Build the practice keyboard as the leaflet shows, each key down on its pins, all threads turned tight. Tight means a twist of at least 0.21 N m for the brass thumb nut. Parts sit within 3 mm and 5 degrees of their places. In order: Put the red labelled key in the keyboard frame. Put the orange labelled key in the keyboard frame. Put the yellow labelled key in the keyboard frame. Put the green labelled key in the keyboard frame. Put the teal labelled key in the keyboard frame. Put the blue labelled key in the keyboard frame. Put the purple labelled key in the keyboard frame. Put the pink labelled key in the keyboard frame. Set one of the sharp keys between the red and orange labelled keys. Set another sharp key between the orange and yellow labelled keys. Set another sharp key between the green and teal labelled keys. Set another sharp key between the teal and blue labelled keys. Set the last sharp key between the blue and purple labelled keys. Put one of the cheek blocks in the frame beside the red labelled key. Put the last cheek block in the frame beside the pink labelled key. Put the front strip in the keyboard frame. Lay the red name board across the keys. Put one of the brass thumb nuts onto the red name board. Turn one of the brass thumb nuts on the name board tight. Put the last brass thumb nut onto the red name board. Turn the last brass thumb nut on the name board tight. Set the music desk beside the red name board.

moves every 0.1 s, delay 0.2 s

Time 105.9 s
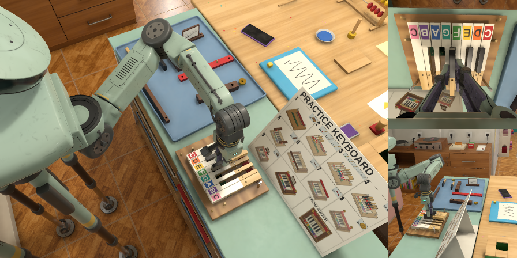C559 R525730360499600501453499588011e476672434

R500505500
R500505500
R500505500
R500504500
R500504500
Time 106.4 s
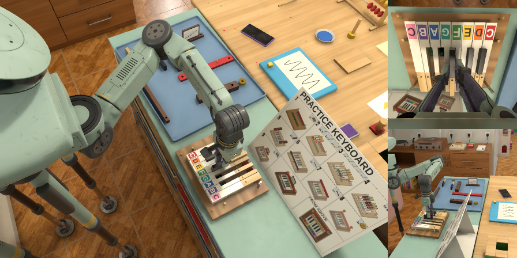C559 R525732360499600500453499588011e476674435

R500505500
R500505500
R500505500
R500505500
hold
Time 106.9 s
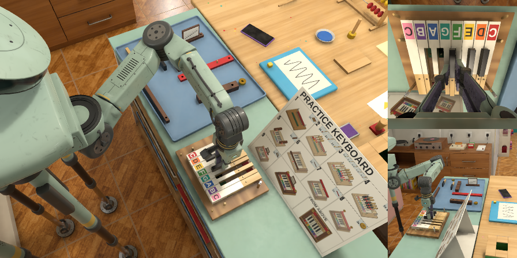C559 R525735360499600500453499588011e476675435

R500501500
hold
hold
R500500500500500500510
R500500500500500500503
hold
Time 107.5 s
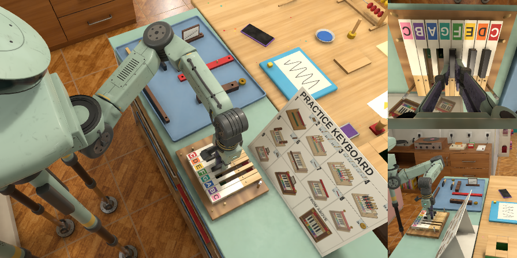C559 R525736360499600500453499588011e476676435

hold
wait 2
R500494500
R500488501500500500510
R497486507
R493488515500499500500
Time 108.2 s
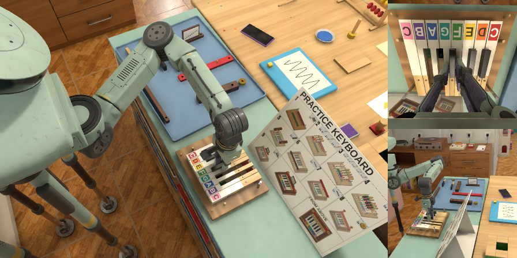C559 R525735360499600500453499588014e476676435

R487492528500495500500e472496517
R481496541500491500500e458497523
R477498551500483500500
R475500555500476500500
R475500555500471500500e440500519
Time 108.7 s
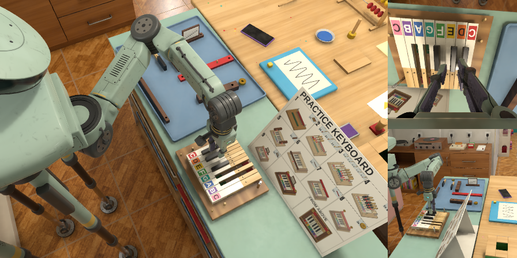C559 R520730372500600500447500585024e464674442

R474500556500469501500e440498513
R474500556501467501500e441499509
R474500556501467501500e442498504
R475500555500469500500e447499499
R475500556500468500500e449499496
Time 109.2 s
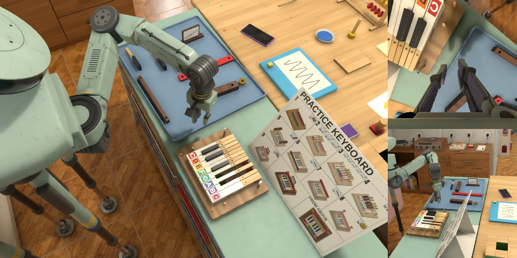C559 R506730402500600500411500545024e431674452

R475500556500468500500
R475500555501469501500
R475501556501469501500
R475502555501471500500e470500491
R476504552501477500500e474499491
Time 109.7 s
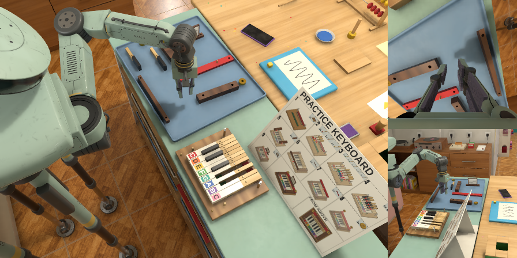C559 R492730433500600499401500487024e404675450

R478505548501484500500e481501493
R483508539501491500500
R487510528500496500500
R493510516
R498509506
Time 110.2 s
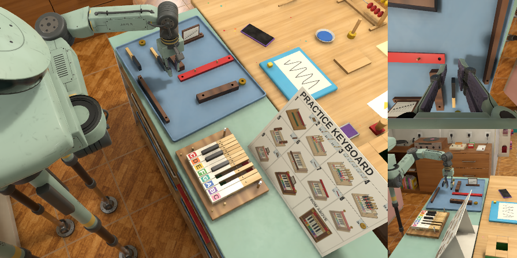C559 R480732459500600500413500451024e391677446

R500506501
hold
R500500500
hold
R500500501
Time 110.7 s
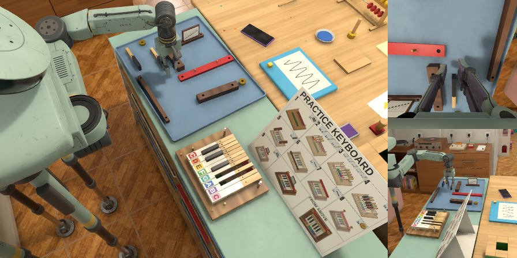C559 R478736464500600500413500450024e389680447

R497500506
R492500512
R486500519
R482500525500499500500e491500496
R482500527
R483500526
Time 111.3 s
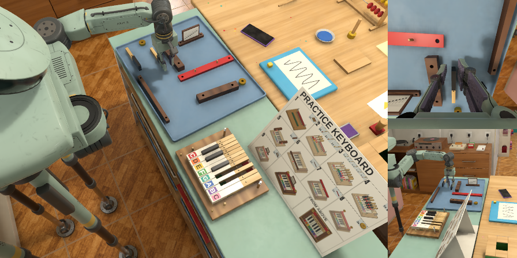C559 R474736470500600500414500450024e387681446

R487500519
R492500512
R497500505
hold
R500500500
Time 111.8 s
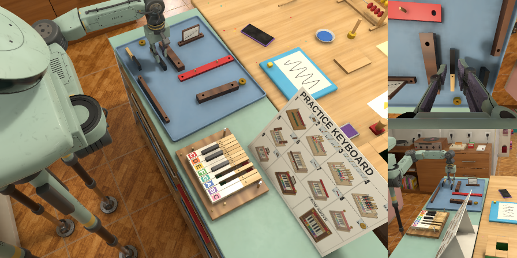C559 R467736480500600499414500449024e384682445

hold
R500501500
R500506500
R500512500500499500500
R500512500
R500509500e500501500
R500505500
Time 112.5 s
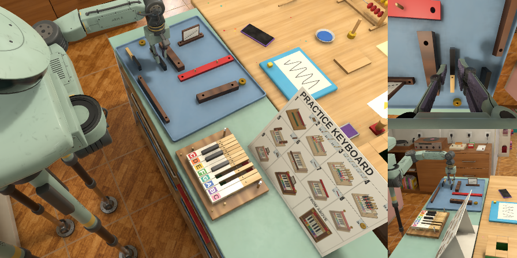C559 R467739481500600500414500449024e384683445

hold
R500500500
R500500500500500500476
hold
hold
hold
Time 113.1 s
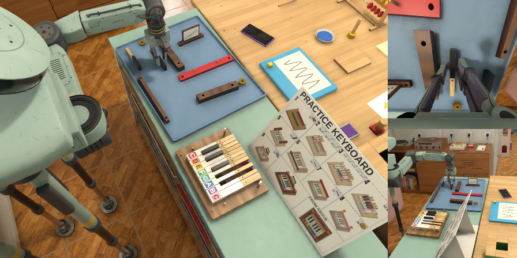C559 R467741481500600500414500448024e384684445

hold
hold
hold
hold
hold
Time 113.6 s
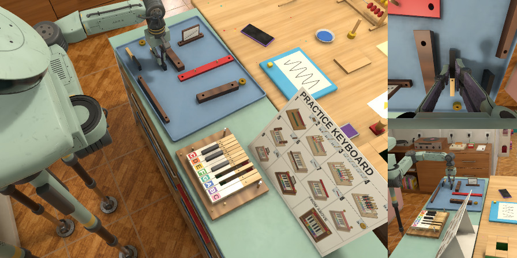C559 R467741481500600500414500448012e384684445

hold
R500493499
R501485498
R504473493501501500500
R508465484500502500500
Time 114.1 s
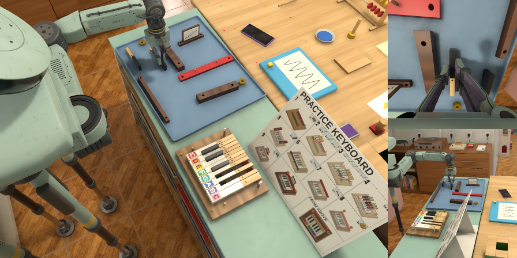C559 R467740480500600500414500448011e384683445

R514465470500505501500e508478498
R520470458500509501500e510479499
R525478450499515500500e514486502
R526487448499519500500e517493505
R528494445499523500500e520496507
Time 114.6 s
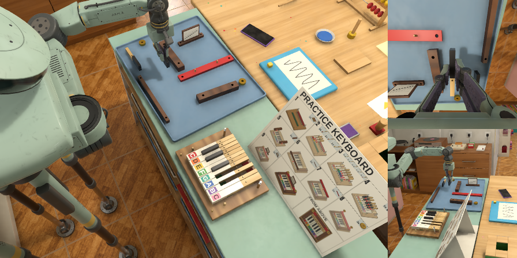C559 R473724468500600501410500455011e387674444

R528498444499525500500e524498509
R528500443499526500500e529499510
R528500443499526500500e533498510
R527500444499526500500e538498509
R528500444499526499500e543499508
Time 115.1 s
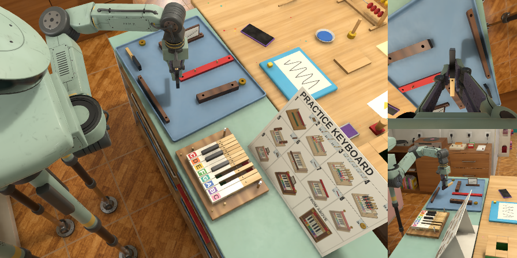C559 R487720439500600501400500496011e399671448

R528500443499526499500e548497505
R527500445499525500500e551496502
R527500446499525500500e554497499
R527501445499525500500e557497495
R527501445499525500500e558498491
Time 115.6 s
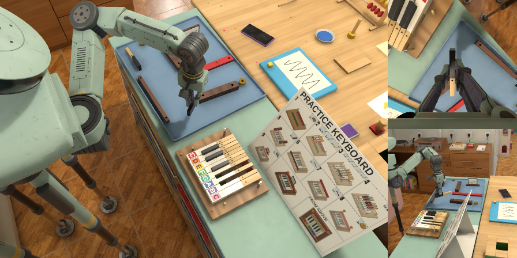C559 R502720408500600501410499543011e424669451

R527501445499525499500e559498485
R528502444499524499500e559498480
R527503446499520500500e557499476
R526506448499515500500e553500473
R523510452500510499500
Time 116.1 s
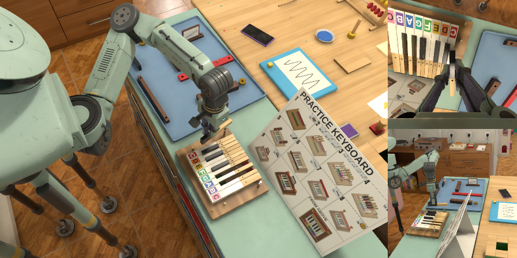C559 R517720378499600500439500580011e456667444

R518515463
R513518474499502499500
R507516488
R503512496
R501506500
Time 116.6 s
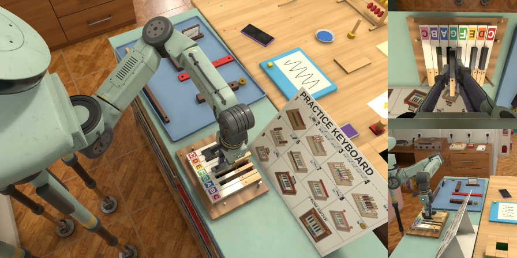C559 R528727355499600500454499589011e479668430

hold
hold
hold
R500501500
R500503500
R500505500
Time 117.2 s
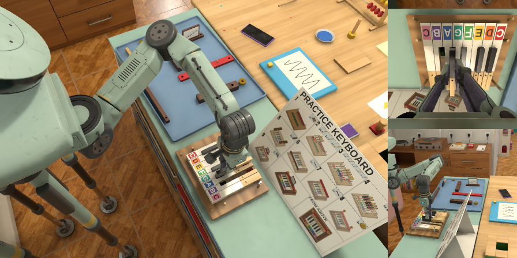C559 R528730354500600499454500589011e480670430

R500505500
R500504500
R500504500
R500505500e499499500
R499505500
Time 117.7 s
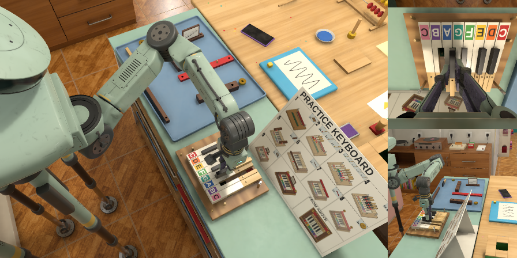C559 R528732354500600499454500589011e480671431

R499505501
R500505500
R500505500
R500504500
R500503500
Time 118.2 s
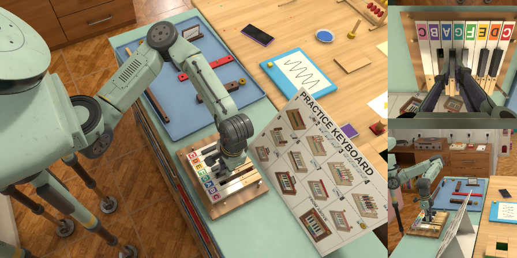C559 R528735354499600499454500589011e480672431

hold
hold
R500500500500500500510
R500500500500500500503
hold
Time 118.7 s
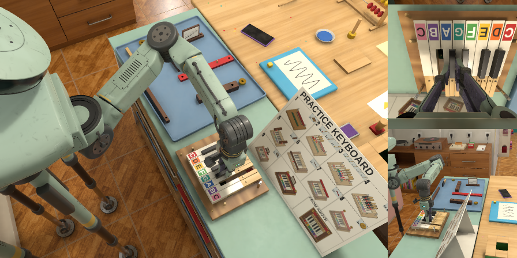C559 R528736354500600499454500589011e480672431

hold
hold
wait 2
R500494500
R500488501500500500510
R497486506
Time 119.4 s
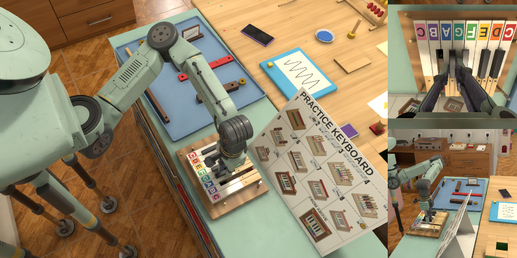C559 R528736354500600499454500589014e480672431

R491488513500499500500
R482492526500497500500e472496520
R474496537500494500500e459497527
R468498546500490500500e447500531
R466500549500486501500e442502528
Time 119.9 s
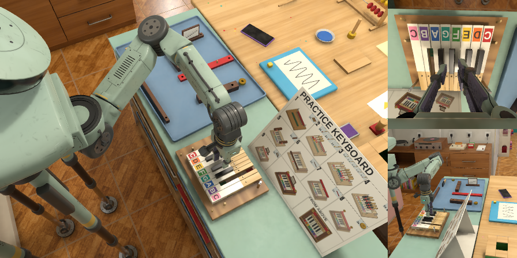C559 R523730362500600500451501587024e474670435

R465500550500482501500e437502524
R464500551500478501500e433502519
R465500550500476501500e433503513
R465500550501476501500e432505509
R465501550501476501500e433504502
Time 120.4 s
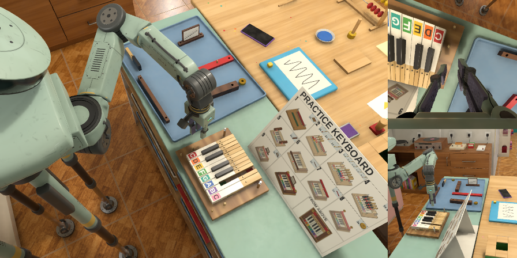C559 R504730389501600499426501567024e440671450

R465501552500475501500e433505496
R465500552500475501500e436506491
R465500551501476501500e441505487
R464500551501476501500e446506484
R464500551501476501500e451506482
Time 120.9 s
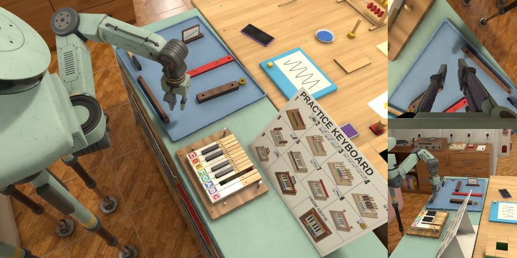C559 R485730417501600499404501528024e404674450

R465500551501476501500e456503480
R466500550500476501500e464501480
R465500551500475501500
R465500551501476500500
R465501551501479500500
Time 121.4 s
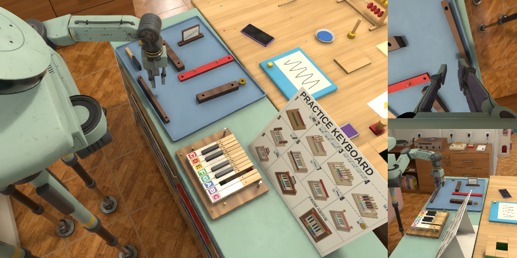C559 R466730444500600499402500482024e378677440

R465502551501482501500e484501488
R467504548501486501500e489500491
R470505545501490501500e492503494
R476508536501495501500e496506498
R482510526501498500500e497507499
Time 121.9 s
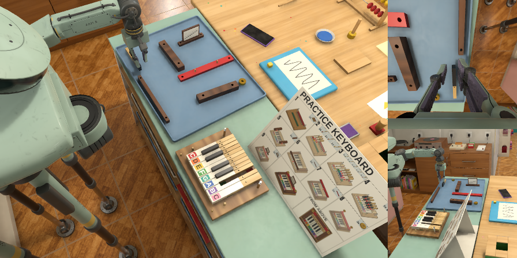C559 R447731471500600499413500450024e367679432

R490511516
R497509506
R500505502
R500502500
hold
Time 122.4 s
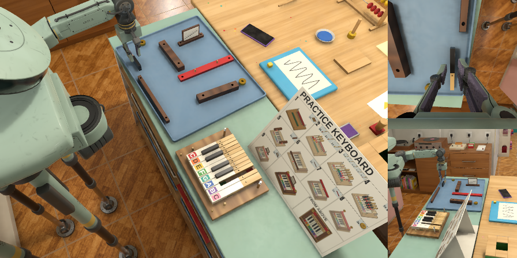C559 R440736481500600500415500448024e365683432

hold
R500506500
R501512500
R501513500
R500510500
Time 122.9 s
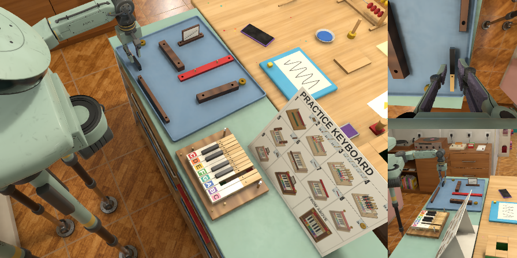C559 R440738481500600500415500448024e365684432

hold
hold
R500500500
R500500500500500500476
hold
hold
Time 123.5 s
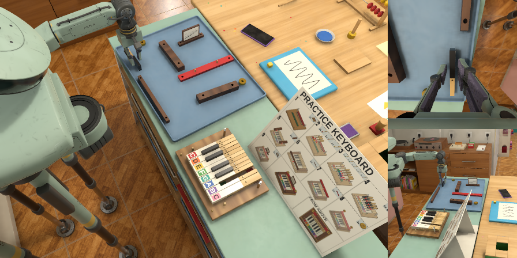C559 R441741481500600500415500448024e364686432

hold
hold
hold
hold
hold
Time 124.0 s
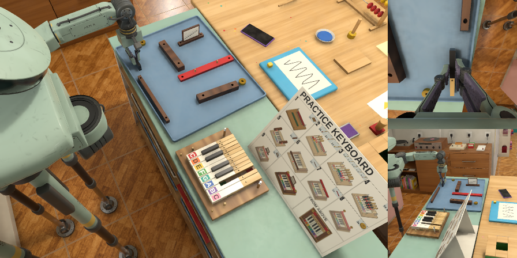C559 R441741481500600500415500448012e364686432

hold
hold
R500493499
R501484498
R506471492e504481499
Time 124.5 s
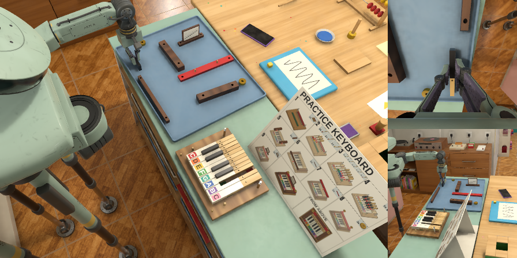C559 R441741481500600500415500448011e364686432

R512463484500502500500
R520464471500505501500
R527471460499508500500
R532480453499512500500e512486505
R535488450499516500500e516489509
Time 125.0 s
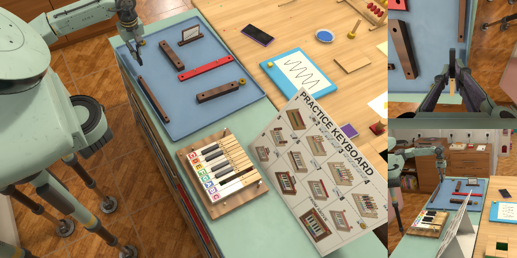C559 R446726473500600501413500451011e366678432

R537495448499520500500e520493513
R538499446499523500500e524495516
R536500447499523500500e528495517
R536500447499524499500e534495518
R536500448499523499500e540495519
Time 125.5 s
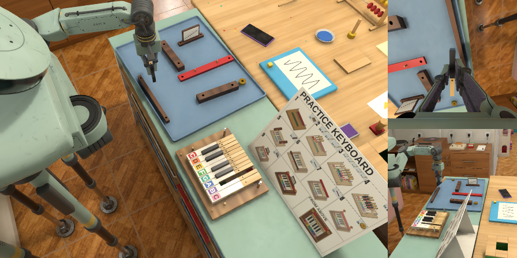C559 R464720446499600501402500480011e376672437

R537500447499524500500e548493519
R537500447499523500500e553492517
R537501447499523499500e557492514
R537501448499523499500e561491509
R537500447499524499500e570502508
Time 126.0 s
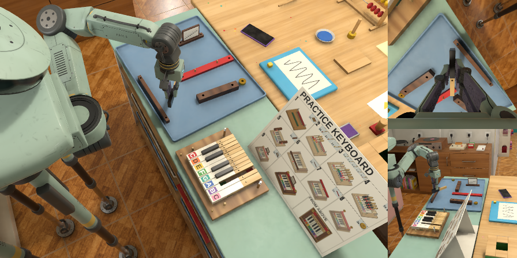C559 R484720417499600501403499525011e400668447

R537500447499524499500e574511506
R536500448499523499500e573506497
R537500447500523500500e573498487
R537501447500523500500e569496480
R537502448499520499500e563497475
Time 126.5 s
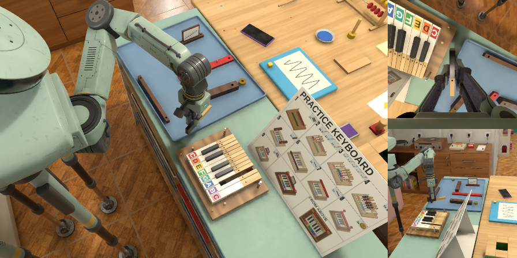C559 R503720389500600500423500563011e437667449

R537503447499518499500e561499470
R535506450499513499500e555500467
R533510453499509499500e551511469
R526514464e542522476
R519519474500502499500
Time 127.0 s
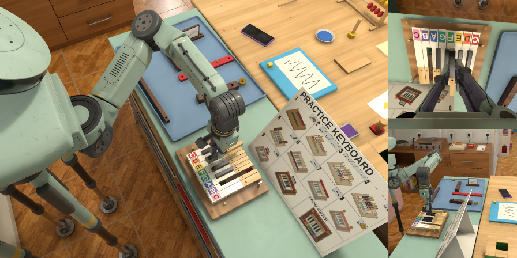C559 R523721360499600500450499586011e473666434

R510518487
R503513496
hold
R501502501
hold
